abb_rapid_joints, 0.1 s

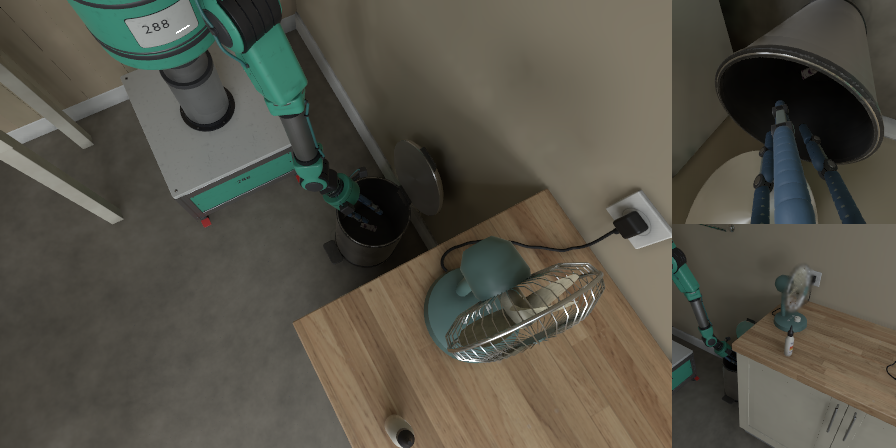R joints -21 63 81 25 138 27 -76, 628 324 347, 37 47 -80, -50 -62 -60, 50. Torso joints 148. Camera 961 12 1676, -25 14 -96, 46 89 1
MoveAbsJ [-20.7,63.0,80.5,24.7,137.8,27.4,-76.3], vmax, fine, tool0;
g_MoveTo 50.1;
Set_torso [148.1];

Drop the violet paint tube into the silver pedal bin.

g_MoveTo 49.8;
